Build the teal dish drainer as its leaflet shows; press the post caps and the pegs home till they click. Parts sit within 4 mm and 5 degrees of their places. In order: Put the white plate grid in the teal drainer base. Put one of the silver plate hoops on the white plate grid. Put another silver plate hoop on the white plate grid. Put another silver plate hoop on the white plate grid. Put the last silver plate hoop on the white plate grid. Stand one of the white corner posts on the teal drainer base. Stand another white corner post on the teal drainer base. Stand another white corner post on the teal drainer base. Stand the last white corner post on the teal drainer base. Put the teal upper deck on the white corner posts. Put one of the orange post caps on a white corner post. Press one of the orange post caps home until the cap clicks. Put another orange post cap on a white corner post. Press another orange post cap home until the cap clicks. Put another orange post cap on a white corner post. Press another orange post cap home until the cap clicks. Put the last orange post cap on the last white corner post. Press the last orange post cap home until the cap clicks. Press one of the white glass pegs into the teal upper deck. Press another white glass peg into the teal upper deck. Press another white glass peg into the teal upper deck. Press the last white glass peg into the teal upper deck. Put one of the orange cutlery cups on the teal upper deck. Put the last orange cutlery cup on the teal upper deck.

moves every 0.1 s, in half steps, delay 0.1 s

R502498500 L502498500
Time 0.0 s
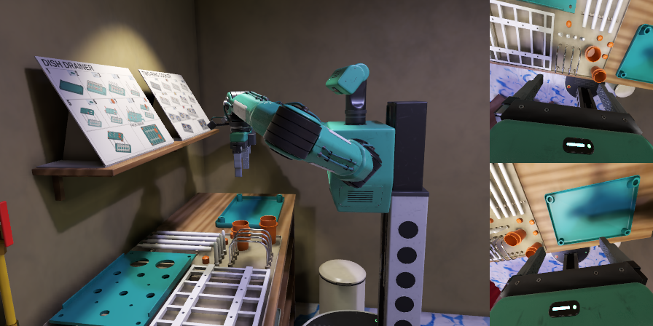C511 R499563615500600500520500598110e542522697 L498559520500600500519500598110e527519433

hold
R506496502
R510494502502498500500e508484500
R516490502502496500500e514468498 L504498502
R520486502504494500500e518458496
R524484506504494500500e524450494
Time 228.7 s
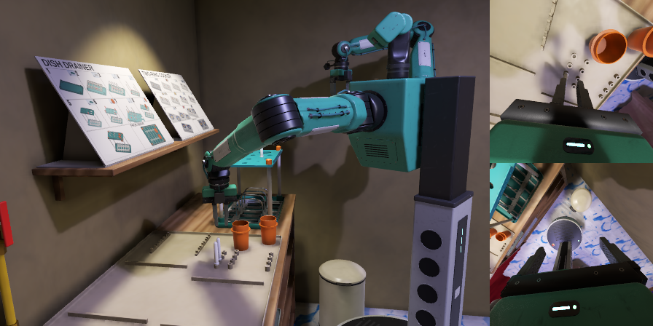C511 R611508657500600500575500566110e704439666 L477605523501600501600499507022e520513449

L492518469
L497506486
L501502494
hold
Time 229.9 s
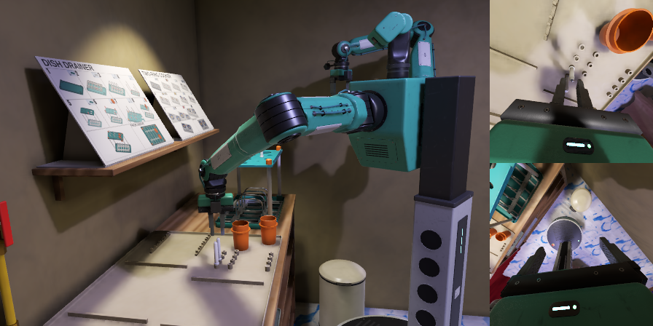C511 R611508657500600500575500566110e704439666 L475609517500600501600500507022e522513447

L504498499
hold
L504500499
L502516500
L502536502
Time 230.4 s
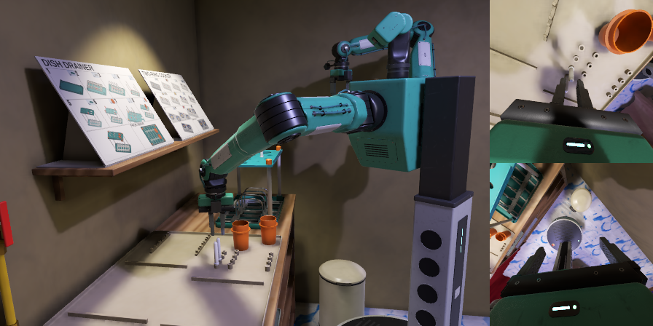C511 R611508657500600500575500566110e704439666 L475609518500600501600500507022e522513447

L502550502
L502556502
L504558499
L504554499
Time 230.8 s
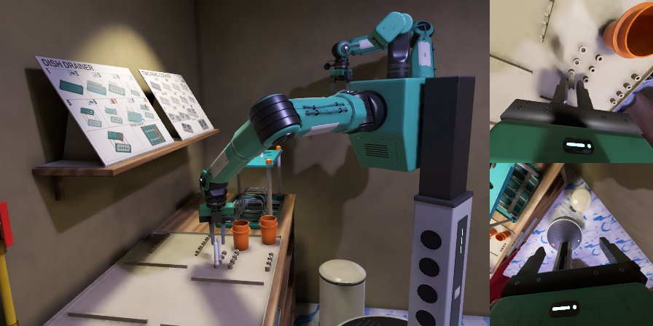C511 R611508657500600500575500566110e704439666 L475619518500600501600500507022e518514451

L504540497
L502526500
L502512500
hold
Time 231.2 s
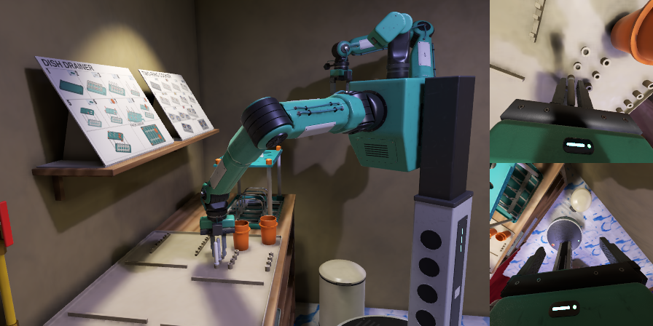C511 R611508657500600500575500566110e704439666 L475628518500600501600500508022e514516455

hold
L504496499500500500485
hold
hold
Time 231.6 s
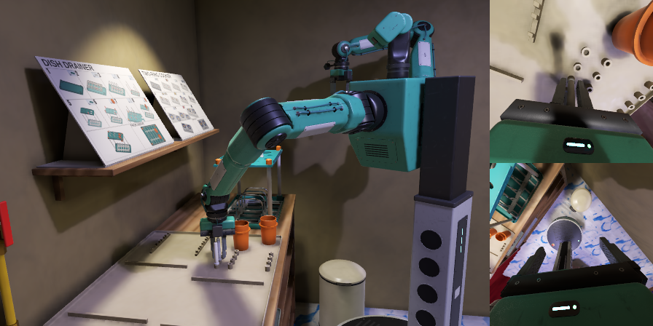C511 R611508657500600500575500566110e704439666 L475629518500600501600500508014e514516455

L502498502
hold
hold
L502478500
L502458500
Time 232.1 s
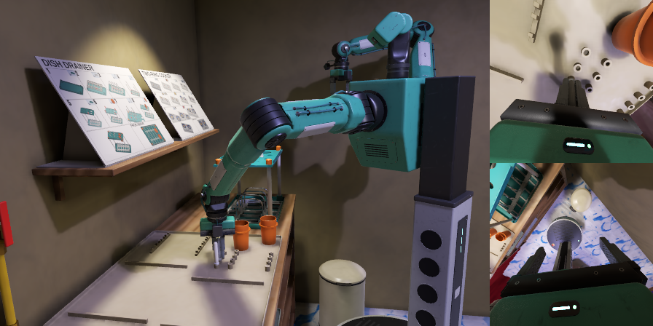C511 R611508657500600500575500566110e704439666 L475629518500600501600500508012e513516455

L502442502
L504434509
L506424529
L508416551500498500500e501506496
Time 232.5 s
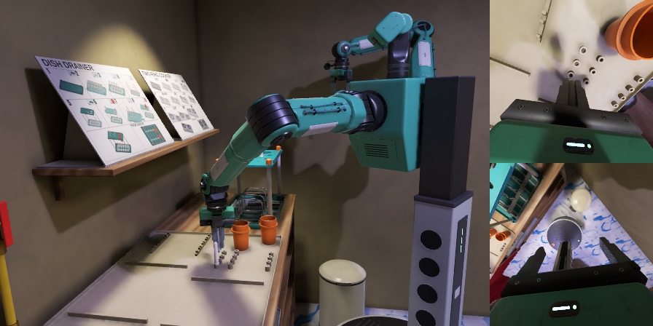C511 R611508657500600500575500566110e704439666 L475619518500600501600500507012e517513451

L510416569
L510418580500498500500
L513424585
L514426587500498500500
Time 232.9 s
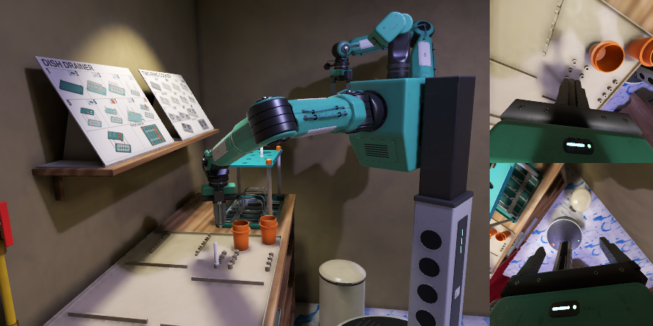C511 R611508657500600500575500566110e704439666 L477601531500600501600500509012e516515452

L514428587500496500500
L514428587
L514430589500498500500
L514432591500498500500
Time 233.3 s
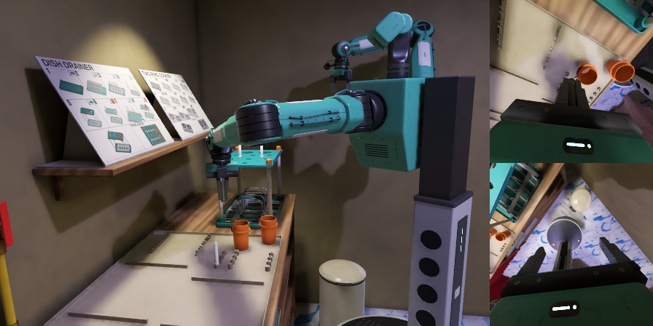C511 R611508657500600500575500566110e704438666 L479586549500600501599500510012e508516461

L514434591500498500500
L515434593500498500500
Re498500500 L515434593500496500500e454488585
L517436593
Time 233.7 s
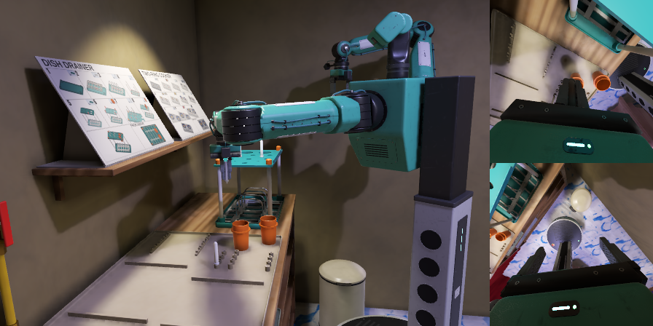C511 R611508657500600500575500566110e704438666 L482573568500600500599500512012e498517476

L517440594
L518446598500498500500
L516450601
L516456601502498500500
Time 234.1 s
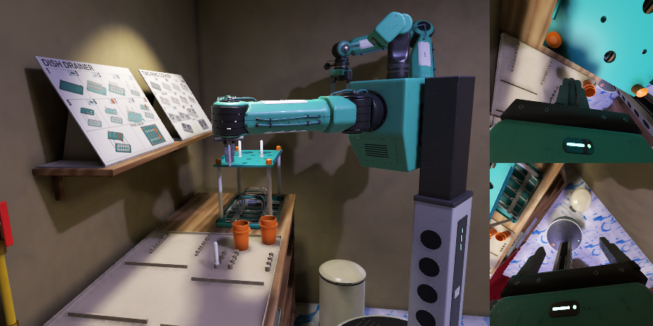C511 R611508657500600500575500566110e704438666 L485560588500600500599500514012e490514496

L516468601502498502500e483482599
L517484593500496502500
L514508571
L509528545
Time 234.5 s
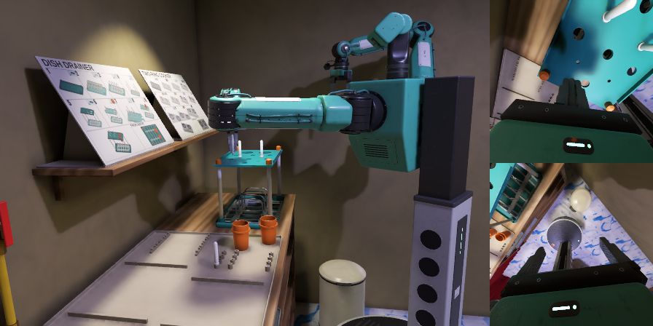C511 R611508658500600500575500566110e704439666 L488554609500600500599500516012e486511516

L504534520
L503528504
L502516498
L502506498
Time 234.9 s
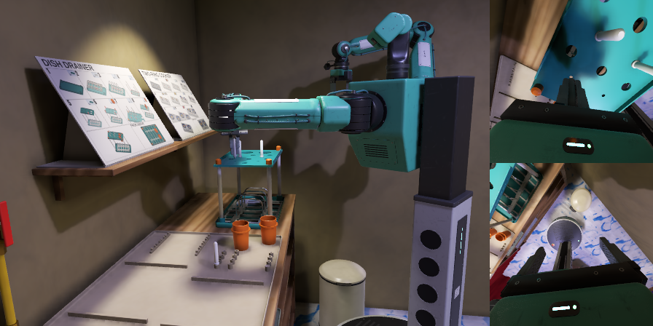C511 R611508658500600500575500566110e704439666 L489560615500600500599500516012e486513522

hold
hold
hold
hold
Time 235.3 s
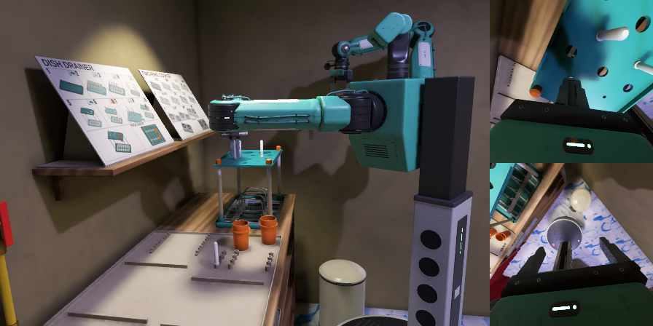C511 R612508658500600500575500566110e704439666 L489561615500600500599500516012e486514522

hold
hold
L504498497
hold
L502498498
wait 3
L502500498
L502502498
L504504499
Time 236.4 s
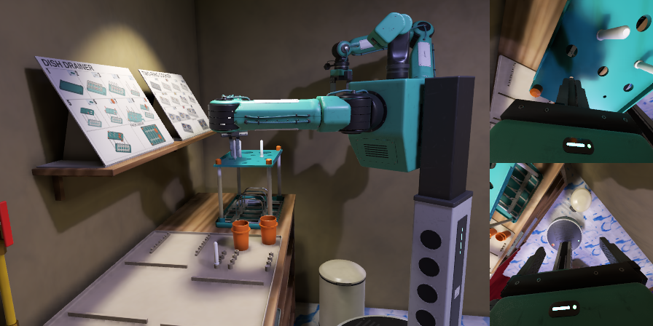C511 R612508658500600500575500566110e704439666 L489561615500600500599500516012e486514522

L504508499
L502510500
L502510498
L502510498
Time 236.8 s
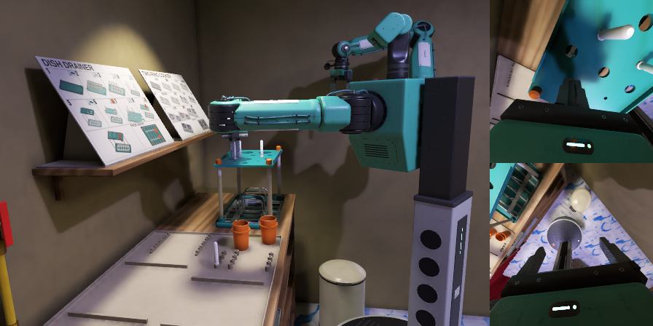C511 R612508658500600500575500566110e704439666 L489563615500600500599500516012e486514522

hold
hold
L502516500
L502524500
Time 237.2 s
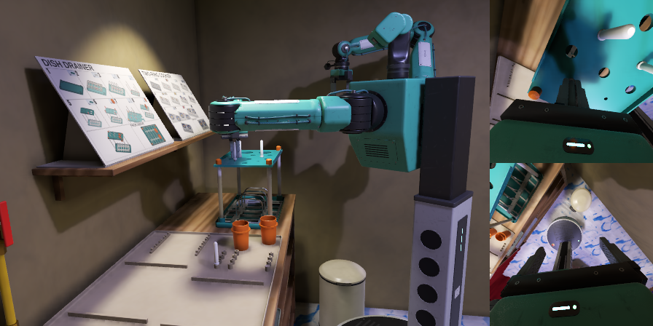C511 R612508658500600500575500566110e704439666 L489563615499600501599500516012e486515522

L500528498
L499536496
L499542496
L497542496
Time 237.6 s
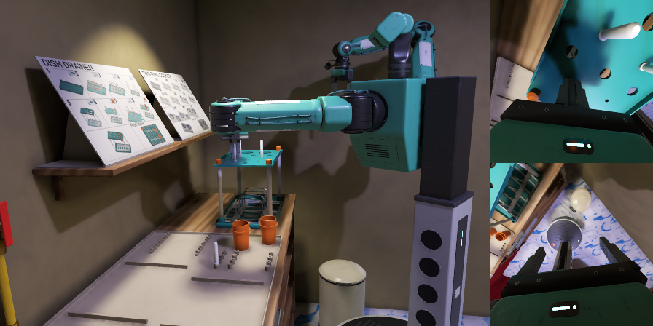C511 R612508657500600500575500566110e704439666 L489565615499600501599501516012e486515522

hold
L499542496
hold
hold
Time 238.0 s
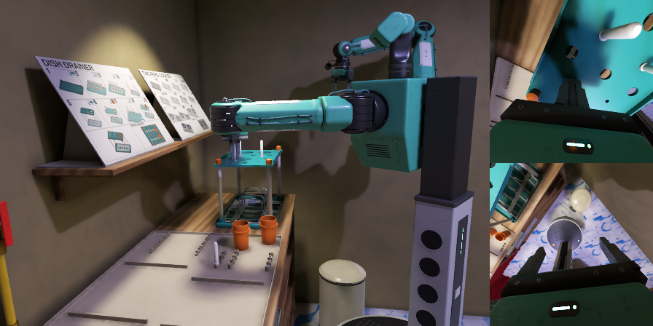C511 R612508657500600500575500566110e704439666 L489565616499600502599500516012e486516522

L501520494
L503504493
L501500496
L503498495498500500510e501494504
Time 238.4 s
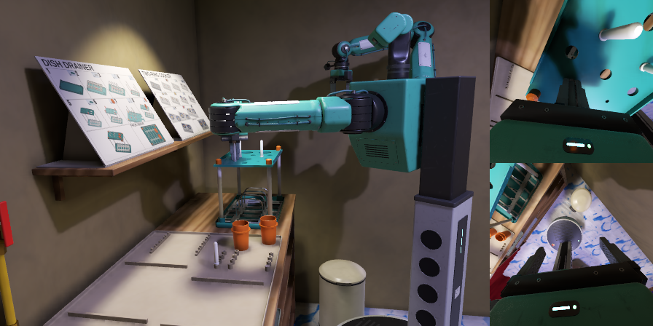C511 R611509658500600500575500566110e704439666 L489565615500600501599500516012e486516522

Le500492502
hold
hold
L502494500
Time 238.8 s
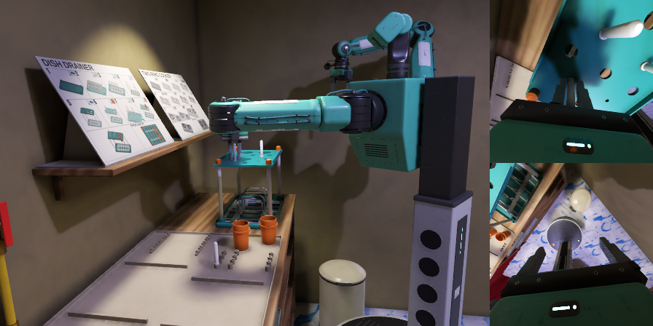C511 R612508657500600500575500566110e704438666 L489565615499600500599500516022e486515522

L502480500
L502462500
L502450500
L502444500
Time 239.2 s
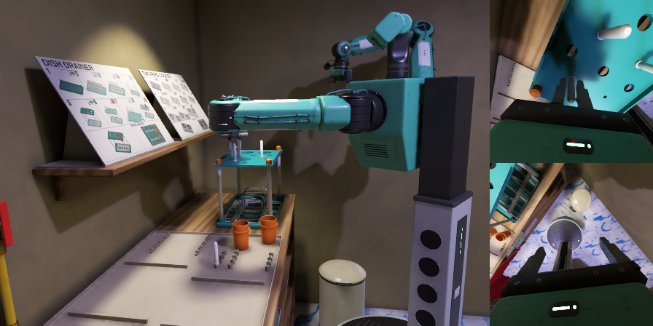C511 R611508658500600500575500566110e704438666 L489560615500600500599500516022e486514522

L502442500
L502442500
L502440500
L503444493e502472502
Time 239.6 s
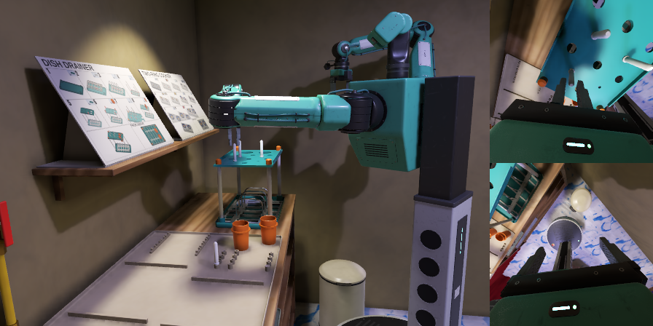C511 R612508658500600500575500566110e704438666 L489548615499600500599500516022e486510523

L499462476e502480481
L496486452
L491516426500502500500
L487538407
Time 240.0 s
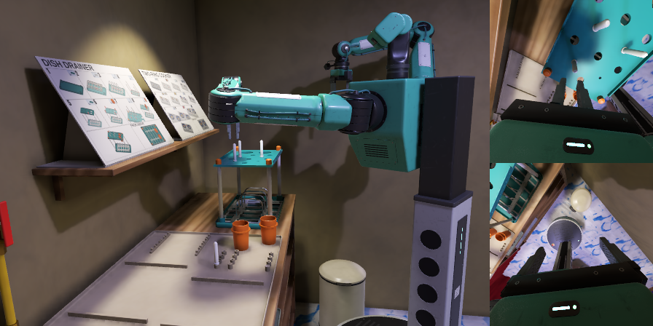C511 R612508658500600500575500566110e704439666 L488542608499600500599501516022e486506519

L488552398500502500500
L490558398500504500500
L488560402
L489562404
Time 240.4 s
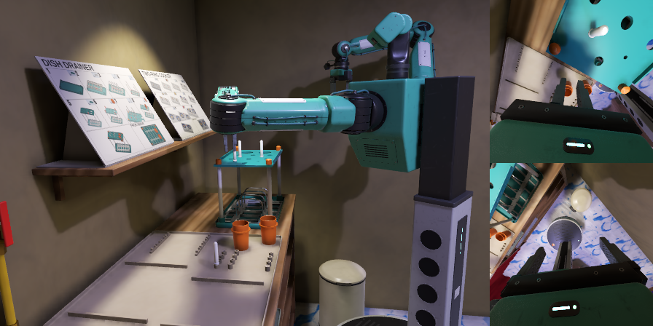C511 R611508657500600500575500566110e704439666 L485554588499600501599501513022e489512498

L491562406500502498500
L489562404
L489562404500502500500
L489562404
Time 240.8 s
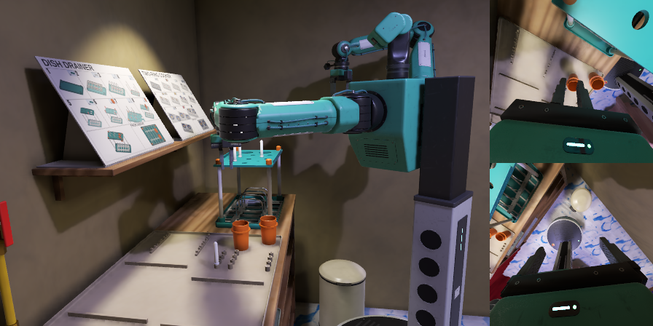C511 R611508657500600500575500566110e704439666 L482567568500600501599500512022e497516478

L491562406498502500500
L491564406498504500500
L491564406
L489564404500502500500
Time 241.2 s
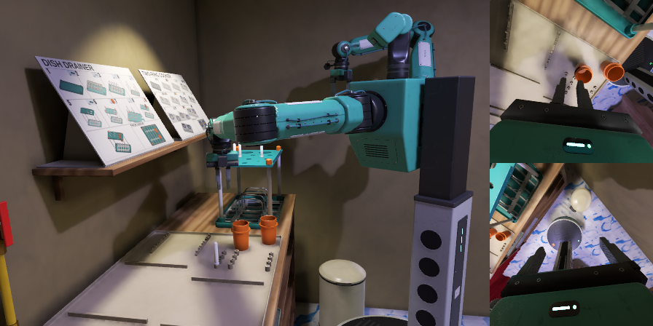C511 R611508657500600500575500566110e704439666 L479582548500600501599500510022e507516462

L489562404
L489562404500502502500
L491562406e541492461
L492562408500502500500e536496468
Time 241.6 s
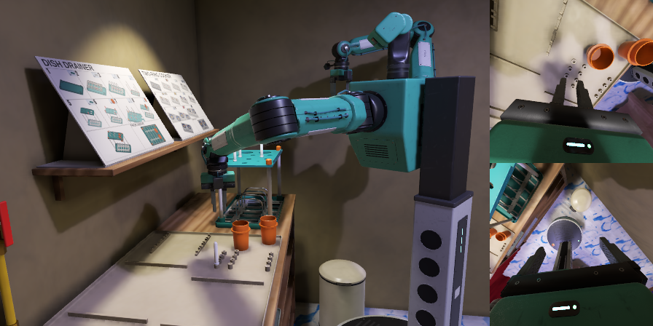C511 R611508657500600500575500566110e704439666 L476595529500600501600500509022e518514451

L492556418500502500500
L492546430
L496532450498502500500
L498518468
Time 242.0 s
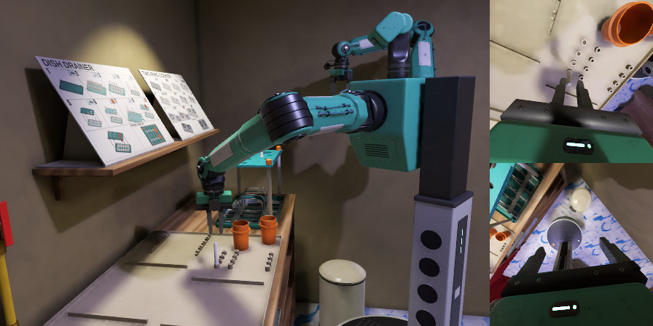C511 R611508657500600500575500566110e704438666 L474607512500600501600500508022e525512445

L501508485
L503502493
hold
hold
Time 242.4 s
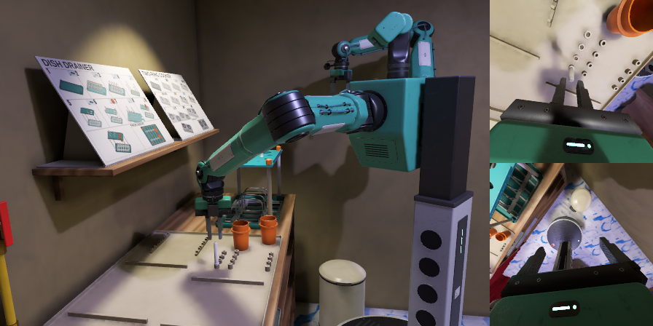C511 R611508657500600500575500566110e704438666 L474609509500600501600500507022e526512444

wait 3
L502498502
hold
L502498502
hold
hold
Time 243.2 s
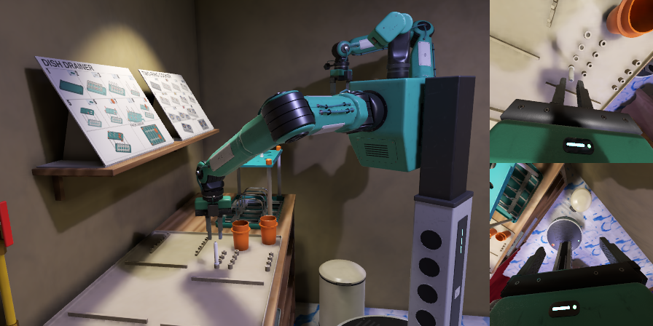C511 R611508657500600500575500566110e704438666 L474609510500600500600500508022e525512445

L502516502
L502534502
L502550500
L502556500
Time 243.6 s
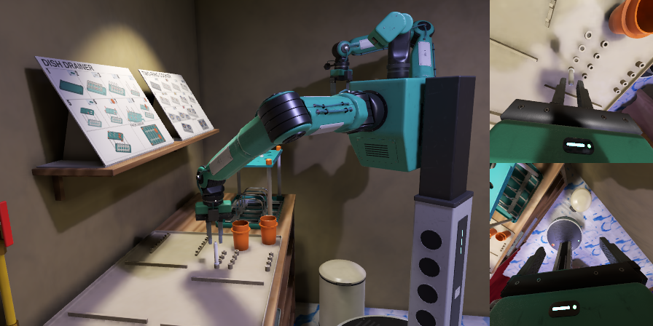C511 R611508657500600500575500566110e704438666 L473614510500600500600500508022e524512446

L504558499
L504554499
L504542497
L502526500
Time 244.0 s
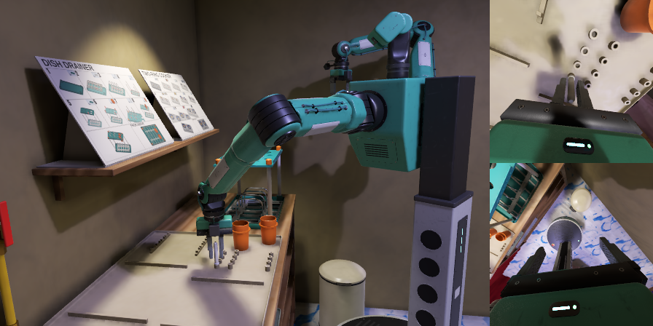C511 R611508657500600500575500566110e704438666 L474626510500600500600500508022e518514450

L502510500
hold
hold
L502498502500500502485
L502498500
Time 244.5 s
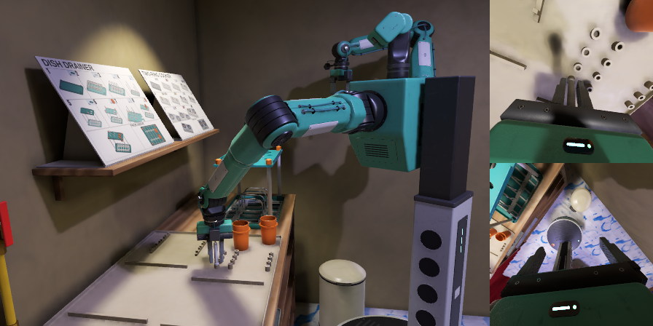C511 R611508657500600500575500566110e704438666 L473629510500600500600500508022e516515452

hold
hold
hold
hold
L502478502
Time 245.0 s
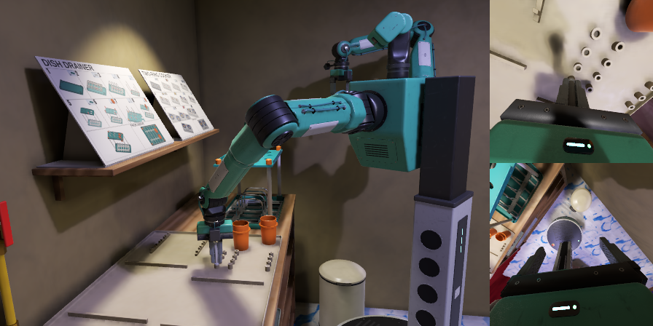C511 R611508657500600500575500566110e704438666 L473629510499600501600500508012e517514452

L502456502
L505438503e527494474
L508430509e528498476
L515420534
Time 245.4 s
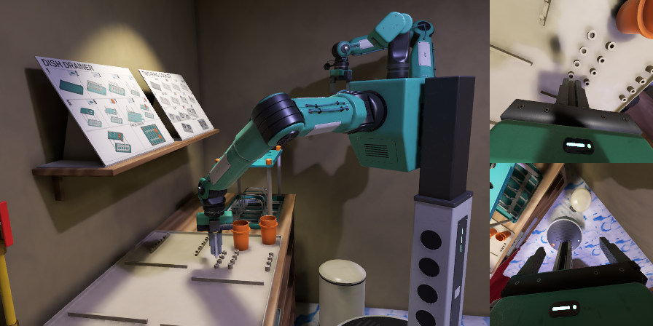C511 R611508657500600500575500566110e704438666 L474620510499600501600501508012e520513449

L524416558500502498500
L530418576
L533422583500502500500
L536426587500502500500
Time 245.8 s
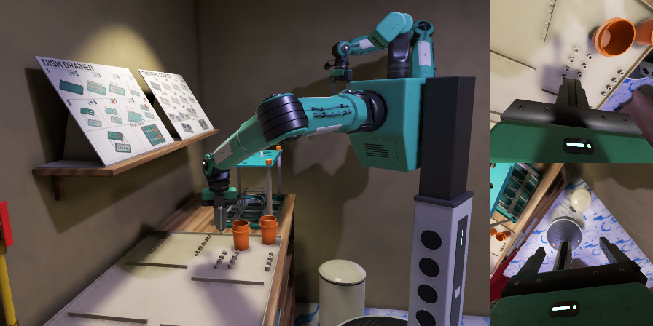C511 R611508658500600500575500566110e704438666 L479603523500600500600500507012e522513447

L536428589
L537430591500504500500
L537432591
L539434592
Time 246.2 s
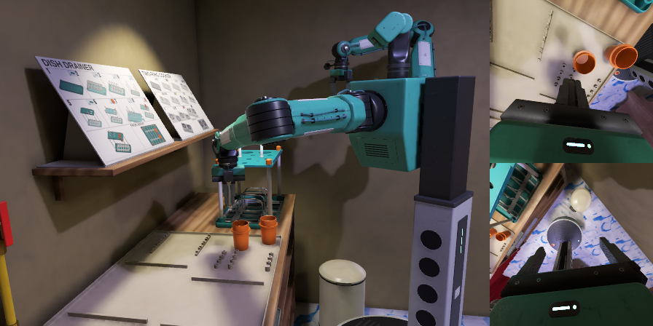C511 R611508657500600500575500566110e704438666 L486588541499600500600501504012e516515453

L539434592502502500500
L539434592
L539434594500502500500
L540436596500504500500e441496590
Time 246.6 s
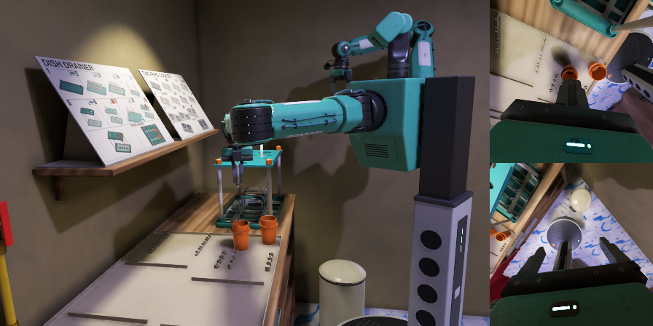C511 R611508657500600500575500566110e704438666 L494575560499600500600501503012e505516465

Re496498503 L540440596e446488597
L540442596e454484603
L540446598500502500500
L540450598
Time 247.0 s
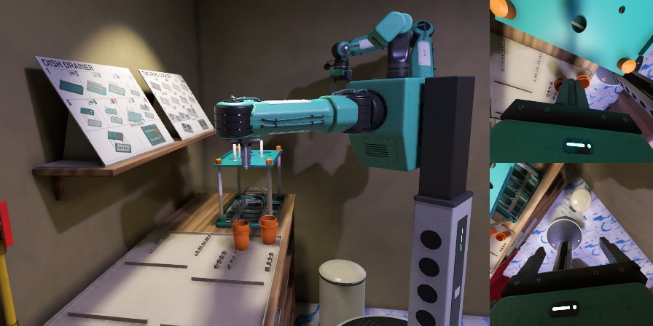C511 R611508657500600500575500566110e704438666 L501562580499600500600501501012e494515485

L543456600500504500500
L543466600
L539480594502502500500e485484607
L531504573
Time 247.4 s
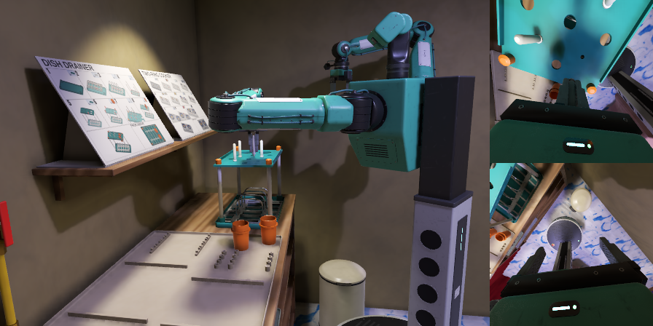C511 R611508658500600500575500566110e704438666 L510554601499600499600501499012e487512509

L520524547
L510532520500502500500
L505528505
L502518498
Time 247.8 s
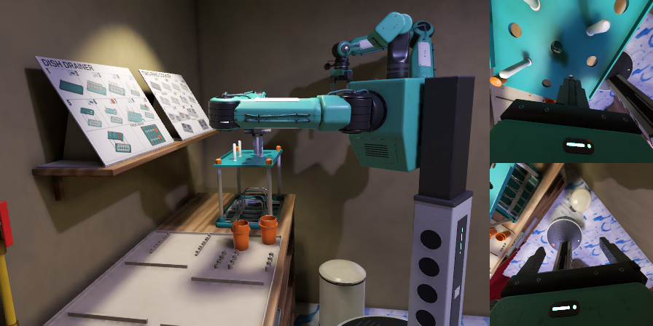C511 R612508658500600500575500566110e704438666 L513559610500600499600500498012e486512522

L502508498
hold
hold
hold
hold
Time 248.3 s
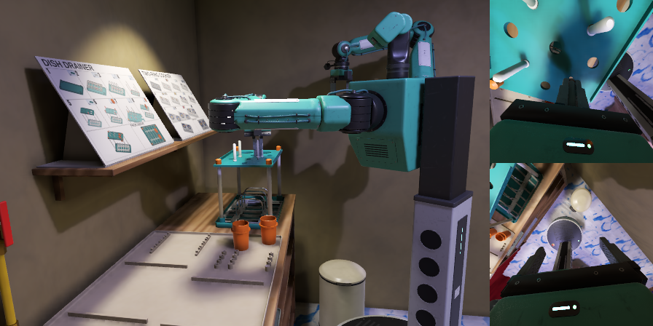C511 R612508658500600500575500566110e704438666 L513561610500600500600500498012e486513522

hold
hold
L501498496
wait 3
L502500500
L500502500
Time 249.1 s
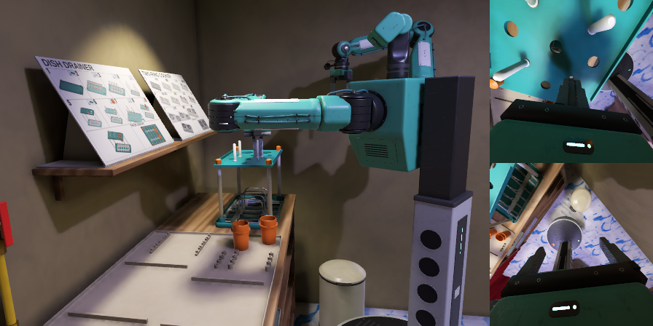C511 R612508658500600500575500566110e704438666 L513561610500600500600500498012e486513521

L500506500
L502508500
L502510500
L502510498
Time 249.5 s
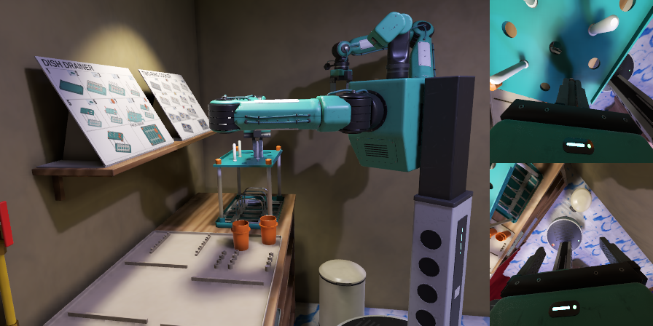C511 R612508658500600500575500566110e704438666 L513563610500600500600500498012e486514521

L502510498
hold
hold
L502514498
L502522498
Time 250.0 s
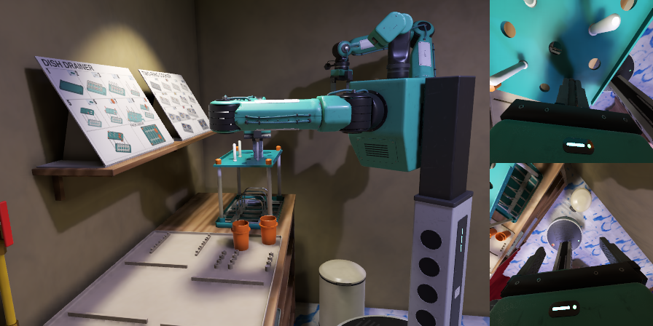C511 R612508658500600500575500566110e704438666 L513563610499600500600501498012e486514521

L502526498
L499532496
L497532496
L497538496
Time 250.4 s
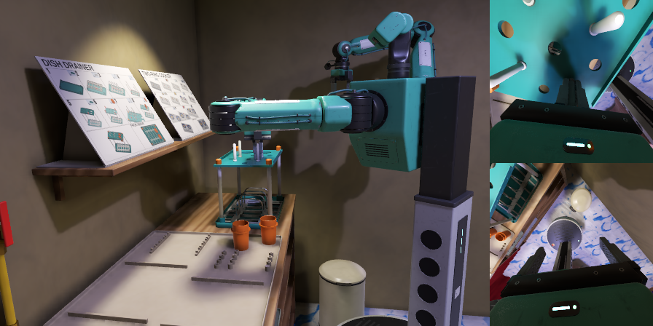C511 R612508657500600500575500566110e704438666 L513565610499600500600501498012e486515521

hold
L497538496
hold
hold
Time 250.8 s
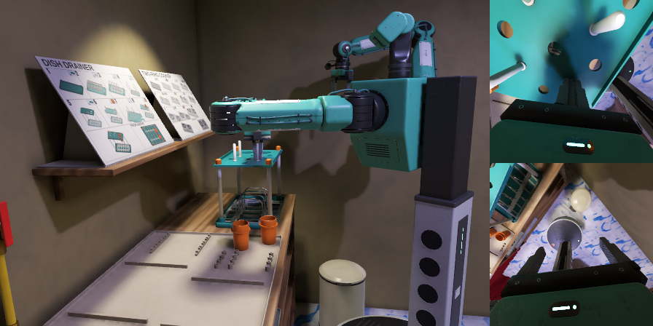C511 R612508657500600500575500566110e704438666 L513565610500600501600500498012e486515521

hold
L501518494
L503504493
L501500496
L503500495500500500510
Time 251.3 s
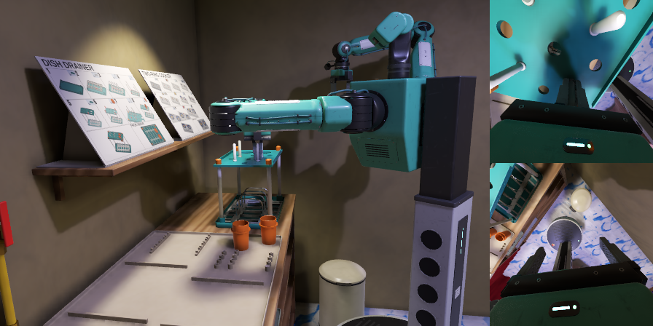C511 R612508658500600500575500566110e704439666 L513565610500600500600500498012e486516521

hold
hold
L502496500
L502494500
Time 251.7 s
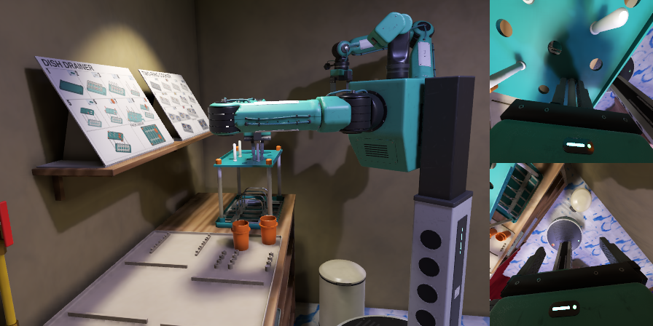C511 R612508658500600500575500566110e704439666 L513565610500600500600500498022e486516521

L502480500
Re496500503 L502464500e501480506
L502452500
L502446500
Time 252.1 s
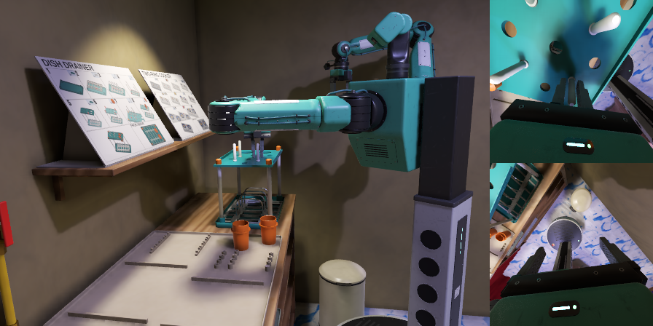C511 R611508658500600500575500566110e704438666 L513562610500600500600500498022e486514521

L502444500
L502444500
L502444498
L501444496
